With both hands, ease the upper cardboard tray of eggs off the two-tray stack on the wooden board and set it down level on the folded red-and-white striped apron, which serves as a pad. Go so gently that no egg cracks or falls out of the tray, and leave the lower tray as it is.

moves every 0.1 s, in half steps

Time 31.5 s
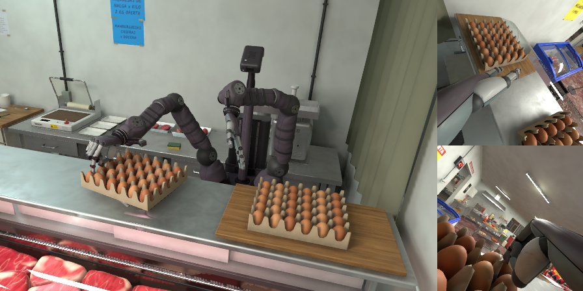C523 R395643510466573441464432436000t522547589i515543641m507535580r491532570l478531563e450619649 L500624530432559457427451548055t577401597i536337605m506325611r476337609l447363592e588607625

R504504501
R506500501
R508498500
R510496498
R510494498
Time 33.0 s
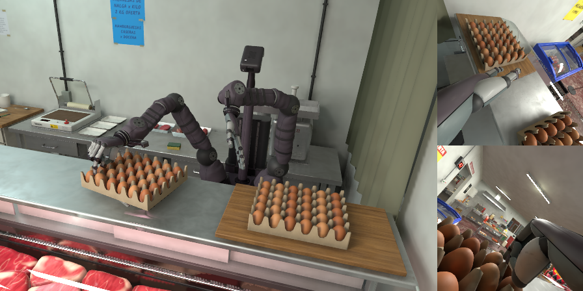C523 R397643509466573441464432436000t522547589i515543641m507535580r491532570l478531563e450619648 L500624530432559457427451548055t577401597i536337605m506325611r476337609l447363592e588607625

R508496500i500500499
R508496500
R508498500
R508498500
R508498500i500499500
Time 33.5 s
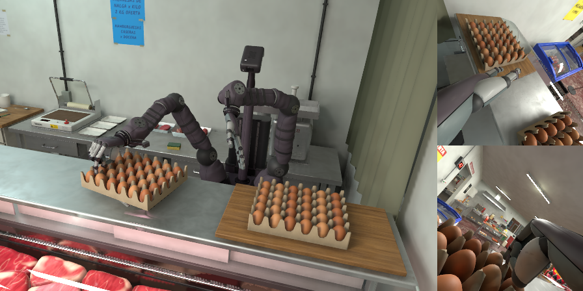C523 R398643508466573441464432436000t522547589i516543640m507535580r491532570l478531563e450618648 L500624530432559457427451548055t577401597i536337605m506325611r476337609l447363592e588607625

hold
hold
hold
Ri500500501
R502496501
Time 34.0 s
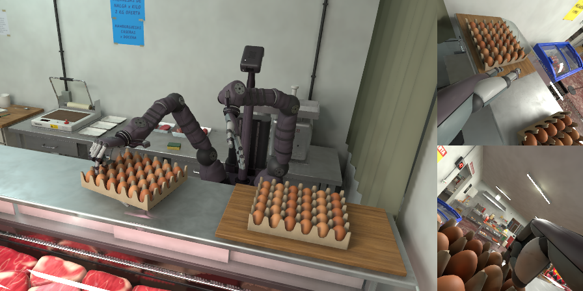C523 R399643508466573441464432436000t522547589i516542640m507535580r491532570l478531563e450618648 L500624530432559457427451548055t577401597i536337605m506325611r476337609l447363592e588607625

hold
hold
hold
hold
hold
R501492504
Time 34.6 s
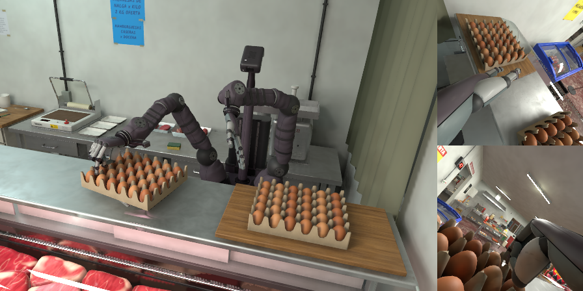C523 R399643508466573441464432436000t522547589i516542641m507535580r491532570l478531563e450618648 L500624530432559457427451548055t577401597i536337605m506325611r476337609l447363592e588607625

R501486504
R499474504
R499462504
R499448504
R499440506
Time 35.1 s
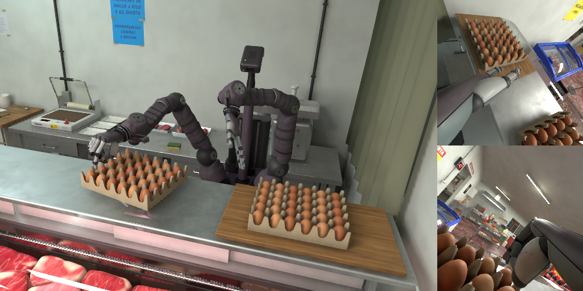C523 R398637508466573441464432436000t522547589i516542641m507535580r491532570l478531563e452617648 L500624530432559457427451548055t577401597i536337605m506325611r476337609l447363592e588607625

R508448515
R518458531
R535460557
R551452582
R564448600
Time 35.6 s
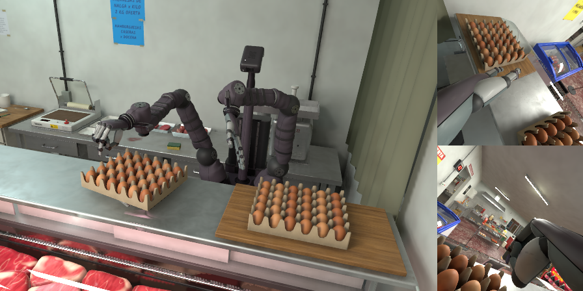C523 R402627517466573441464432436000t522547589i516542641m507535580r491532570l478531563e458614656 L500624530432559457427451548055t577401597i536337605m506325611r476337609l447363592e588607625

R569450604
R569458604
R569462603i500501500
R565468603
R567474603
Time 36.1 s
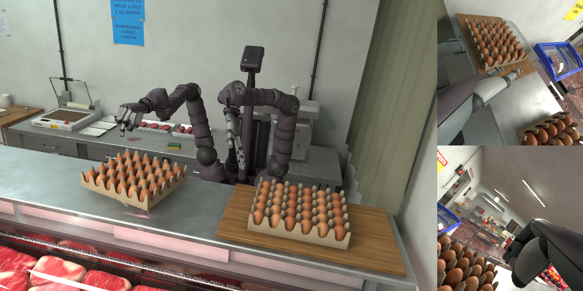C523 R417617540466573440464431437000t522547589i516543641m507535580r491532570l478531563e471611678 L500624530432559457427451548055t577401597i536337605m506325611r476337609l447363592e588607624

R561480596e535518592
R554486584
R540492562
R527496541
R515496521
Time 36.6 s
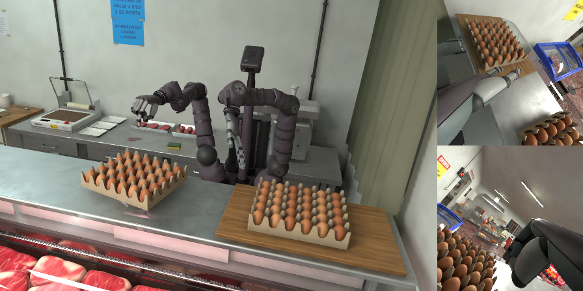C523 R427614557466573441464431437000t522547589i516543641m507535580r491532570l478531563e477615695 L501624530432559457428451549055t577401597i536337605m506325611r476337609l447363592e588607624

hold
hold
hold
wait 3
R502500500
hold
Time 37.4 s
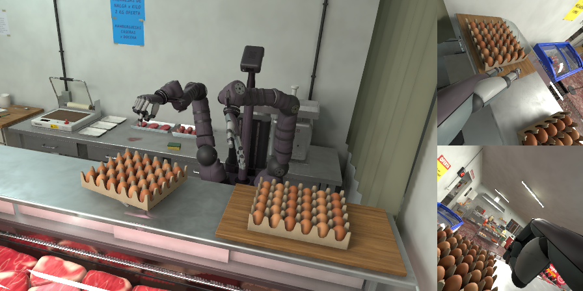C523 R428614557466573441464432436000t522547589i516543641m507535580r491532570l478531563e477615695 L501624530432559457428451548055t577401597i536337605m506325611r476337609l447363592e588607624

hold
hold
hold
Rt500500509i499510502m499500504r500500501
Rt498488535i499530505m499505523r500500515l500498506
Rt495458549i501550502m497528548r498514544l498499532
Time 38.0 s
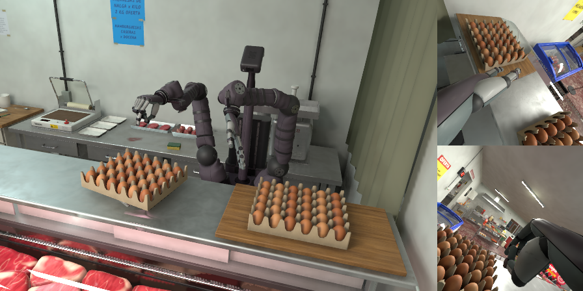C523 R428615557466573441464432436000t521542615i515564645m506537597r491531581l478529568e477615695 L501624530432559457428451548055t577401597i536337605m506325611r476337609l447363592e588607624

Rt494436536i504551498m496565552r497549560l493529558
Rt496446512i506533496m499558532r497574545l490570549
Rt498469497i505517496r499552518l496571520
Rt500488496m501518500r500522501l499547495
Rt500495498r500512499l503517494
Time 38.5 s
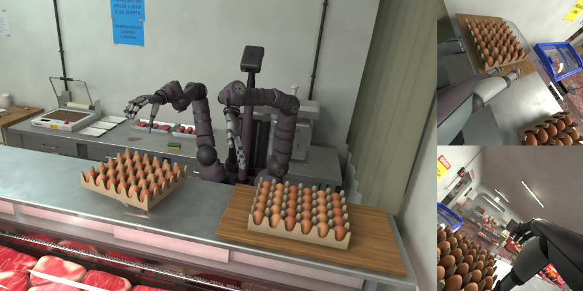C523 R428615557466573441464432436114t515476637i521609641m504605641r488601636l470606621e477615695 L501624530432559457427451548055t577401597i536337605m506325611r476337609l447363592e588607624

Rl502506497
Rl502503498
hold
hold
hold
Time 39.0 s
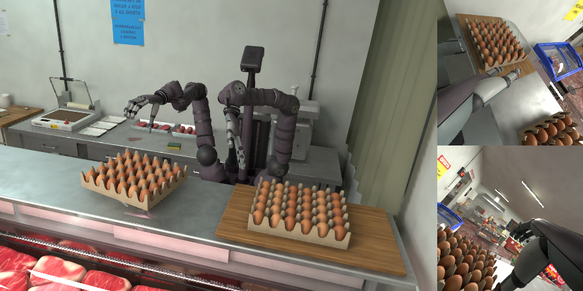C523 R428615557466573441464432436114t515475637i521610640m504609641r488610636l472607620e477615695 L501624530432559457427451548055t577401597i536337605m506325611r476337609l447363592e588607624

hold
hold
hold
hold
hold
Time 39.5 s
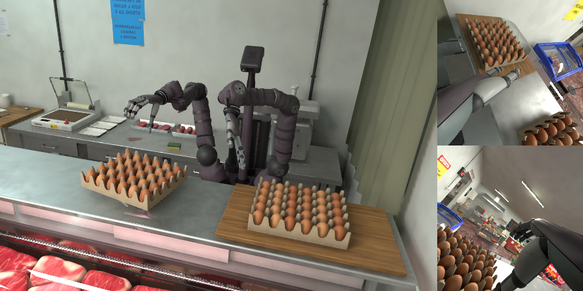C523 R428615557466573441464432436114t515475637i521610640m504609641r488610636l472607620e477615695 L501624530432559457427451548055t577401597i536337605m506325611r476337609l447363592e588607624

done
